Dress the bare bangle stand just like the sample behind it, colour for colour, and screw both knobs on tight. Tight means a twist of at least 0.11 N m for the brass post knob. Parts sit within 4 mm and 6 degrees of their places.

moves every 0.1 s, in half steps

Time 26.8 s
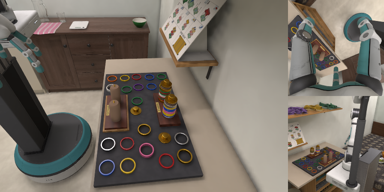C542 R403569357500600500484500599158t500410647i585472647m553573647r447573647l415472647e348464432

R498498501
B501497500
B505491499
B510481498
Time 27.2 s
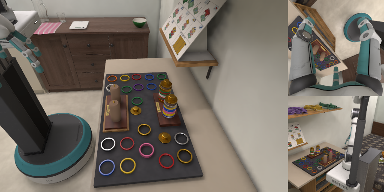C542 R404569355500600500484500599158t500410647i585472647m553573647r447573647l415472647e349464430

B515472497
B519464496
B522457496
B525450495
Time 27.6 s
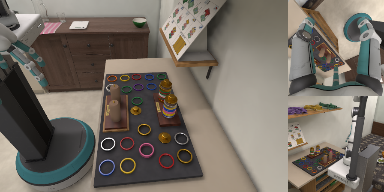C542 R415569339500600500485500599158t500410647i585472647m553573647r447573647l415472647e359464416

B527446495
B529443494
B530442494
B530442494
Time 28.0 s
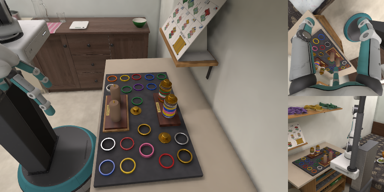C542 R430569313500600500487500599158t500410647i585472647m553573647r447573647l415472647e375464392

B529443495
B528446495
B525451495
R498498504 B522457495
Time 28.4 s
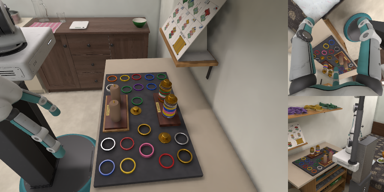C542 R443569290500600500489500599158t500410647i585472647m553573647r447573647l415472647e390464370

B519463496
B515471497
B510480498
B506489499
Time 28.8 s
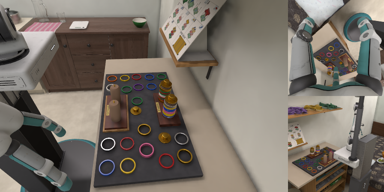C542 R449569279500600500490500599158t500410647i585472647m553573647r447573647l415472647e398464357

hold
hold
hold
hold
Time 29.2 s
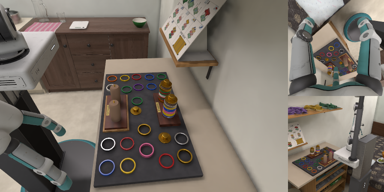C542 R449569279500600500490500599158t500410647i585472647m553573647r447573647l415472647e399464356

hold
R509510513t500503500i497501500m498498500r502498500l503501500
R518524531t500506500i494502500m496495500r504495500l506502500
R527534545t500509500i491503500m495492500r505492500l509503500
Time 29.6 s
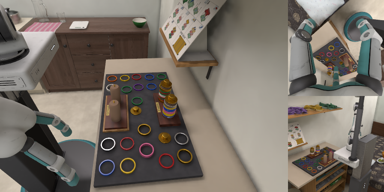C542 R452573283500600500490500599154t500415647i581474647m550569647r450569647l419474647e399464356

R532542553t500511500i490503500m494491500r506491500l510503500
R534546555t500509500i490503500m494491500r506491500l510503500
R535546553t500507500i490503500m494491500r506491500l510503500
R535546553t500505500i490503500m494491500r506491500l510503500
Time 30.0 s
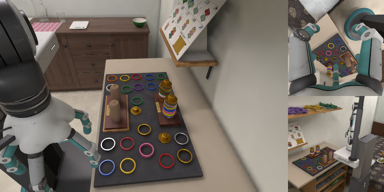C542 R460583295500600500490500599129t500426647i569477647m543558647r457558647l431477647e403464357

R534546555500502500500t500505500i490504500m493491500r507491500l510504500
R534544555t500506500i490504500m493491500r507491500l510504500
R535544553t500507500i490504500m493491500r507491500l510504500
R534546552t500508500i489503500m493491500r507491500l511503500
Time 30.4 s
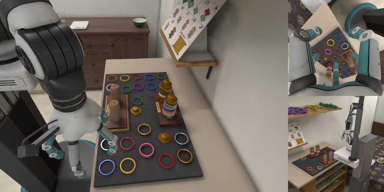C542 R468594306499600500491500600107t500433647i557482647m535548647r465548647l443482647e408466358

R532546553t500509500i489503500m493491500r507491500l511503500
R532546553501502497500t500509500i489503500m493491500r507491500l511503500
R532546553t500509500i489504500m493490500r507490500l511504500
R532546553t500509500i490503500m497496500r503496500l510503500
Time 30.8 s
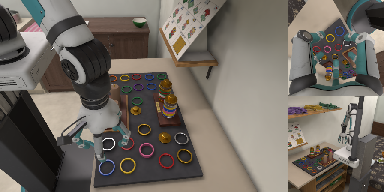C542 R476604318500600500491500600082t500444647i545486647m527537647r473537647l455486647e416468358

R535544553t500510500i495502500m497495500r503495500l505502500
R535544553t500510500i496501500m498497500r502497500l504501500
R534546552
R532546553t500507498i489504497m493491497r507491497l511504497
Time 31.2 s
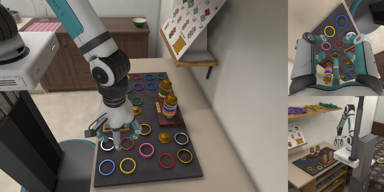C542 R484615330500600500491500600069t500455647i539487647m525534647r475534647l461487647e425473359

R532546553500502500500t500502500i499500500m499499500r501499500l501500500
R532546553t500501500i500500499m500499500r500500499l500500499
R533546550t500502501i504499501m503503501r497503501l496499501
R533546550
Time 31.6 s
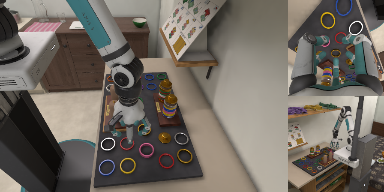C542 R492626342499600500492500600065t500458647i538488646m524532647r476532646l462488646e436479361

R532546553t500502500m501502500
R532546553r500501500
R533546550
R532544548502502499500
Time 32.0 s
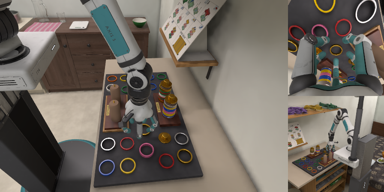C542 R500636353499600500493500600066t500459647i538488647m524533647r476533646l462488647e445487365

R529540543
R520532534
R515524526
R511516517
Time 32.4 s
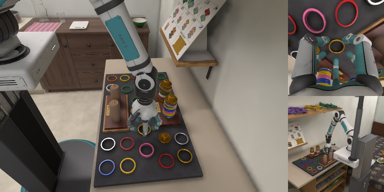C542 R504644360499600500493500600066t500459647i538488647m524533647r476533646l462488647e452493369

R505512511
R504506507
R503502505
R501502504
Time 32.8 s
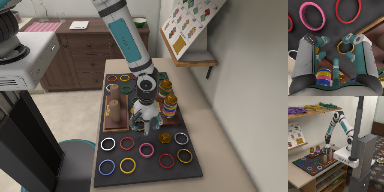C542 R506645362500600500493500600066t500459647i538488647m524533647r476533646l462488647e453495370

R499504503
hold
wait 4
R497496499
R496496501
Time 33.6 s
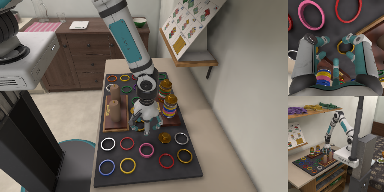C542 R506646362500600500493500600066t500459647i538488647m524533647r476533646l462488647e454495370

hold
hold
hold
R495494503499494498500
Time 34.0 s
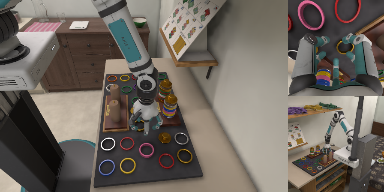C542 R505645363500600500493500600066t500459647i538488647m524533647r476533646l462488647e454495370

R492492506499488498500
R488492508500486500500
R489494509500486500500
R491496508500486500500
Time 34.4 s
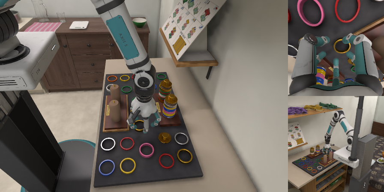C542 R503644365500600500482500598066t500459647i538488647m524533647r476533646l462488647e452493371

R492498506500488500500
R492498506500488500500
R492498506500490500500
R493500504500492500500
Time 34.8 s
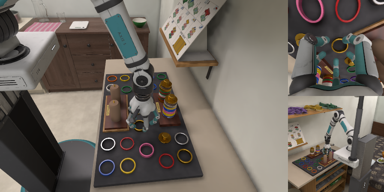C542 R502644366500600500474501597066t500459647i538488647m524533647r476533646l462488647e452493372

R493500504500492500500
R493500504500492500500
R495498503500494500500
R497498502500494500500
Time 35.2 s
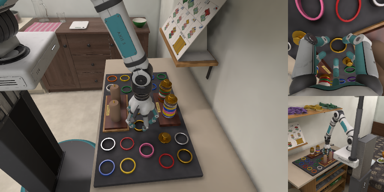C542 R501644367500600499469501595066t500459647i538488647m524533647r476533646l462488647e452492373

R497498502500494500500
R494498502
R496498501500496500500
R496498501
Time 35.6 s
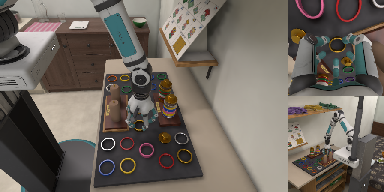C542 R501644367500600499465501594066t500459647i538488647m524533647r476533646l462488647e452492373

R497500502502496499500
hold
R497498499500498500500
R496498501
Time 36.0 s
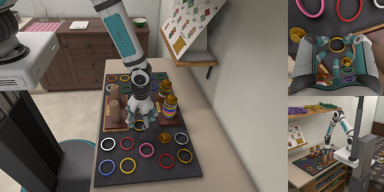C542 R500644368500600500463500593066t500459647i538488647m524533647r476533646l462488647e452492373

R496498501500498500500
hold
R497498499500498500500
hold
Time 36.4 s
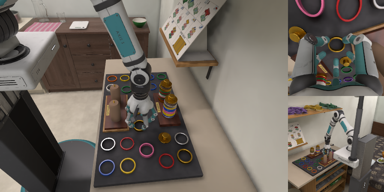C542 R500644368500600500462500593066t500459647i538488647m524533647r476533646l462488647e451492373

R497498502
hold
R497500502
hold
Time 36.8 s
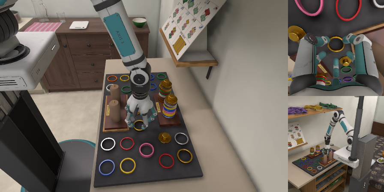C542 R500644369500600500462500593066t500459647i538488647m524533647r476533646l462488647e451492374

R497498499
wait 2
R499512498
R501524497t500502500i498500500m499499500r501499500l502500500
R499528498t500502499i497501499m498498499r501498499l503501499
